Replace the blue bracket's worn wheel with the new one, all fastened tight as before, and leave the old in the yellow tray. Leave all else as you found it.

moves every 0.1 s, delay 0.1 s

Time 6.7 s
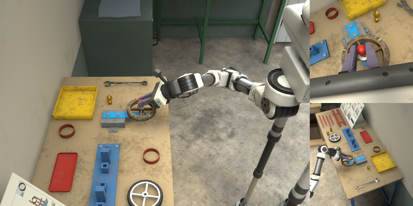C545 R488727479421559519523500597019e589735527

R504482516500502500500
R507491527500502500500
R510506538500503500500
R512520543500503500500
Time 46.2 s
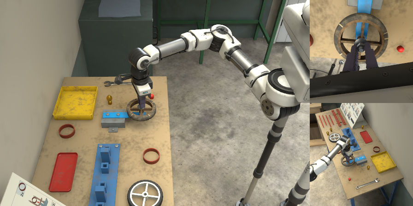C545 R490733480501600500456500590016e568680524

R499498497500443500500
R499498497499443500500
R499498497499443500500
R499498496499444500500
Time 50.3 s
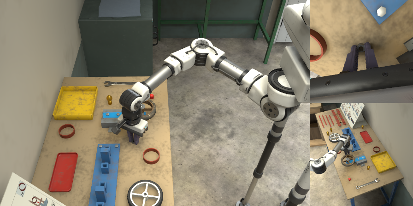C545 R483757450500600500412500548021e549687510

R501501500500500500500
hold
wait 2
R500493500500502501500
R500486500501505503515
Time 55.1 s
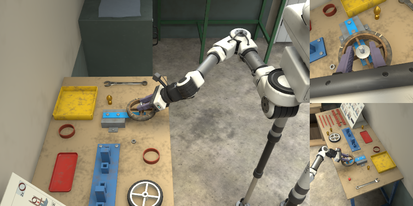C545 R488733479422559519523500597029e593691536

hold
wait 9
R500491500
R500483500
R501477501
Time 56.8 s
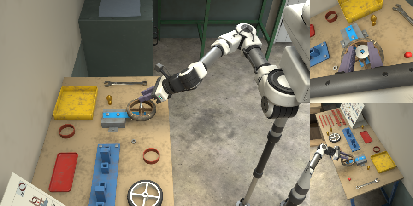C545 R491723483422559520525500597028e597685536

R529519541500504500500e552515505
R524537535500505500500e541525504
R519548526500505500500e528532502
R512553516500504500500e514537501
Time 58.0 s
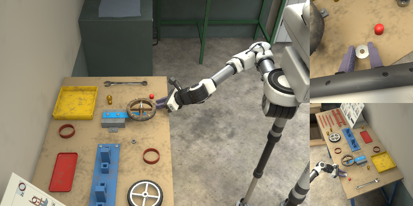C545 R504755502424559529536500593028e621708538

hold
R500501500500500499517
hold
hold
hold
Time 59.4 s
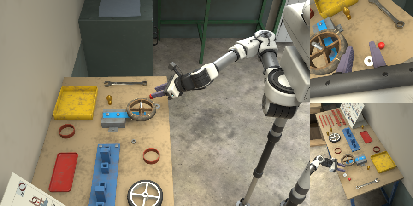C545 R502732500423558525531500595035e621694538

R480462472501496501500
R474481464500496501500
R472501462500497501500
R476517467500497501500
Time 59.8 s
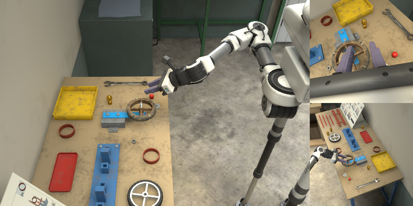C545 R494720488421557521526500596035e609684537

R483525475500497501500
R491527487e483515499
R497526495e491513499
R500520500
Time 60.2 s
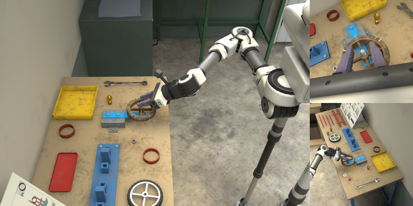C545 R488729479420556519523500597035e595689536

R501514500
R501508501
hold
R500500500
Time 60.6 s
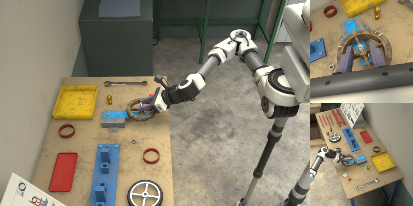C545 R488735479419556519523500597035e594693536

R500500500500500500465
R500500500
hold
hold
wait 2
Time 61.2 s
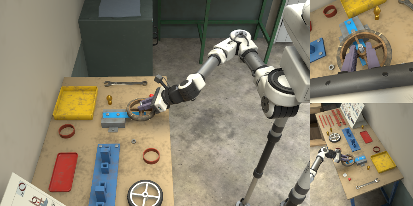C545 R488735479420556519523500597019e594693536

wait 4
R499500500
hold
hold
R499490500
R499480500
R499471500
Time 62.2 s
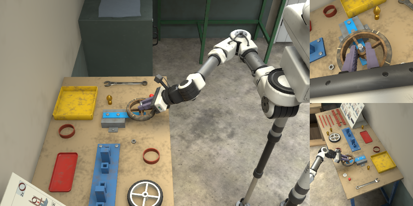C545 R488734479420557519523500597018e594692536

R499471500e502481498
R498473501e503480498
R495477501
R482485506
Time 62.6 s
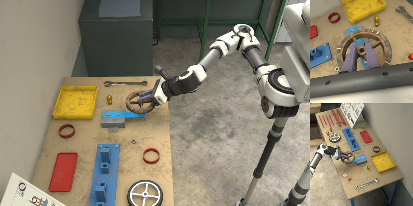C545 R488723479420557519523500597018e595685536

R468496510
R457505515500499500500
R452508517e475508494
R449510518500499501500e473507492
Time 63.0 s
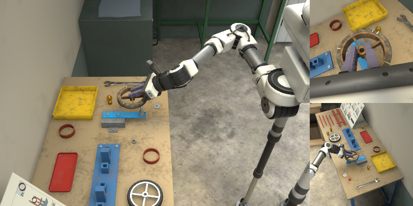C545 R477720483420557519523500597018e590684534

R448511518500499501500
R448512518
R449512518500499500500
R449513517501498500500
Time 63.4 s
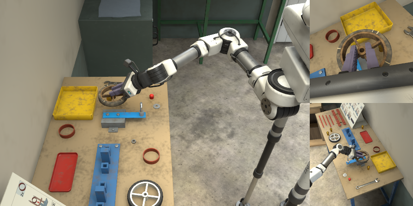C545 R456725490419556518522500598018e578688530

R449513518e469509484
R448513518500499501500e467508481
R449513518500499501500
R450513517
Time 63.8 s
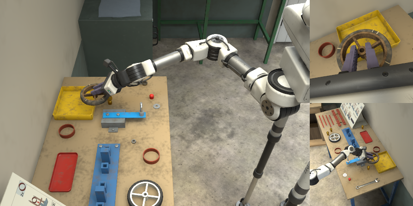C545 R435730497419556517520500598018e565692524

R454512516
R463510512500499500500
R475507509
R487503505
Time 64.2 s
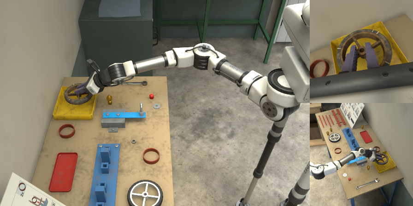C545 R416735503419556516519500598018e552696514

R496500501500500501500
R500499500
hold
hold
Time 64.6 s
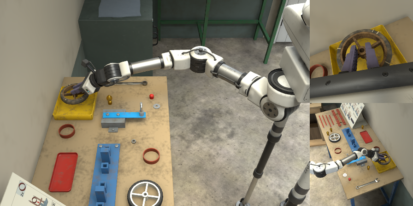C545 R413736504418556515518500598018e550697512

R501507497
R503515495
R503522495
R502523497
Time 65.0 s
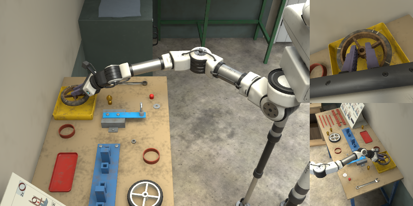C545 R414739503419556515518500598018e550699512

R501520498
R500514499
R500510500
R500508500
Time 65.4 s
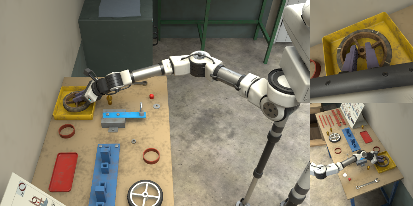C545 R414747503418556515518500598018e550703512

R501505500
hold
hold
hold
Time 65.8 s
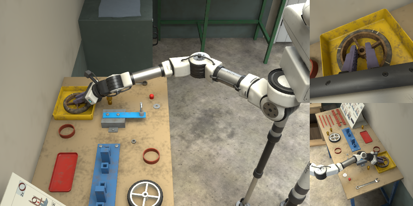C545 R414749503418556515518500598018e550705512

R500502500500500499516
hold
hold
R500502500500500500500
hold
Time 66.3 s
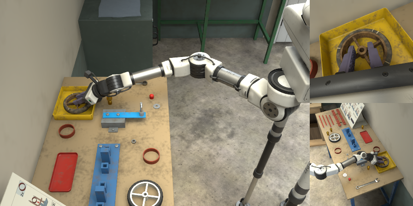C545 R414749503419556515518500598034e550705511

R500499500
hold
hold
hold
R501487499500499500500e501488502
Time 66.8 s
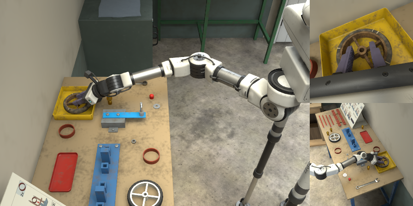C545 R414749503418556515518500598034e550705512

R503475495500498499506
R511466484500496499500
R520468471500494499500
R527473460500493499500
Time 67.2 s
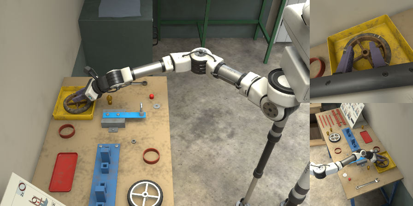C545 R416741500419557513516500599034e552699513

R530479455500492498500
R532486453500492498500
R533490452500492499500e511488508
R534493451500492499500
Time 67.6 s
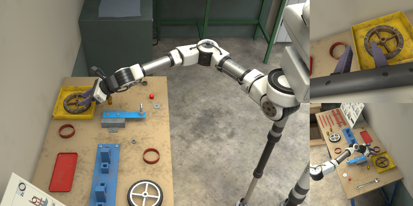C545 R428732483419558505505499600040e558693518

R534494451500492499500
R534496451500492499500
R534498451500492499500
R534499451500492499500e501495500
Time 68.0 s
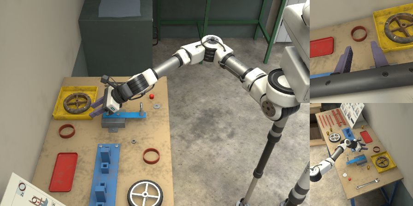C545 R442729464419559496495499600040e561690521

R534500451499492499500e498493497
R534501451500492499500e496497497
R534501451500492499500e494500496
R534502451500492499500e490501492
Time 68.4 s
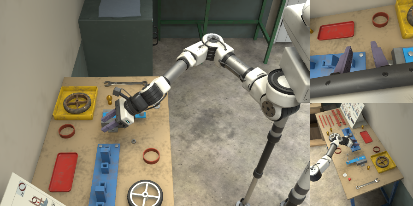C545 R456729444421559487484499599040e561688521

R534504451499493500500e489500491
R534504451500492500500e487503490
R534505452500492500500e485504488
R533505451500492500500e482504485
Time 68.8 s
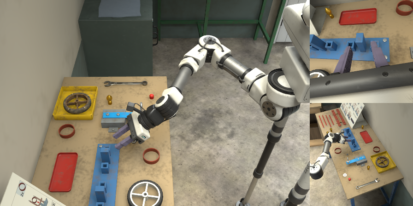C545 R470730425423560479473499596040e557689517

R534508451499492500500e480505481
R534509452500492500500
R533510453500493500500
R532512454500493500500
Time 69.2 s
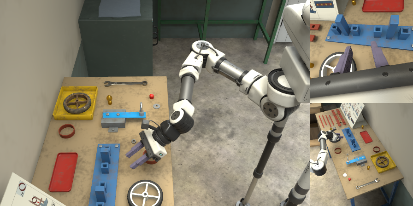C545 R484733405425559470463500593040e549691510

R530514457499493500500e478510473
R523515468499494500500
R515514480500496500500
R507510491500498500500
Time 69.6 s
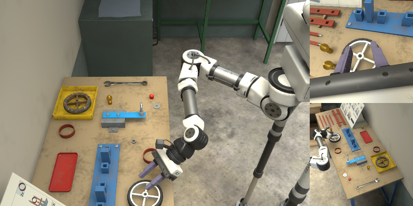C545 R496738389428559463455500589040e541695500

R502504496
hold
hold
hold
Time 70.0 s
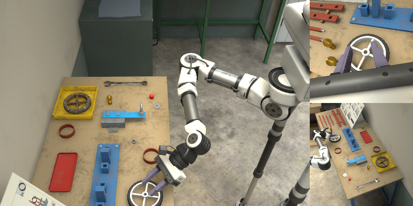C545 R498741386429559462453500588040e539697499

R495506500
R491512500
R492518500
R496518500
R498515500
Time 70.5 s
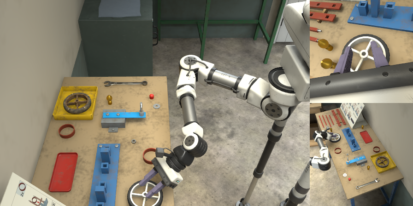C545 R495745386429559462453500588040e539700498

R499511500
R500506500
hold
hold
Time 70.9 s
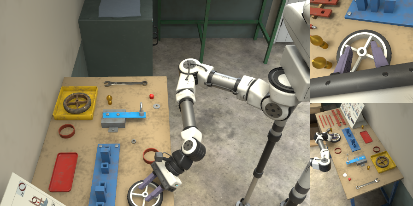C545 R495749386429559462453500588040e539704498

R501500500500500500460
hold
hold
hold
hold
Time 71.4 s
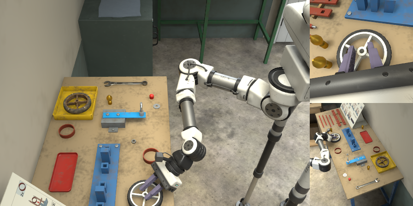C545 R495749386429559462453500588020e539704498

hold
hold
hold
R499487501500501500500e499489499
R499473504500504500500e498480498
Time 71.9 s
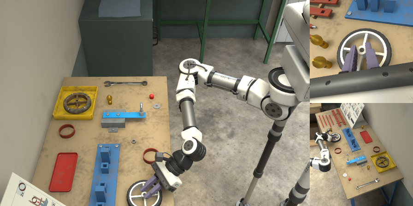C545 R495749386429559462453500588018e539704498

R499458513500507499500
R499453524501510499500
R497455537501511499500
R497463545500512499500e522475526
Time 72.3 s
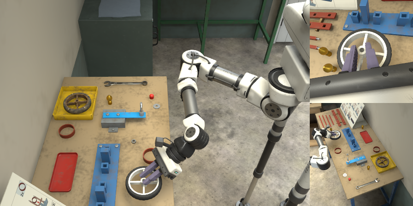C545 R494733393426560470463500593018e540694500

R496472552500512499500
R496478556501512499500
R496484558501512499500
R496488559500512500500e537494530
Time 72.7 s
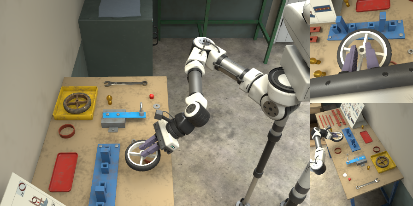C545 R493722414423562483478500598018e551686512

R496491560500512500500e539496529
R496493561500512501500e541497527
R496495561500512501500e541501525
R496497560500512501500
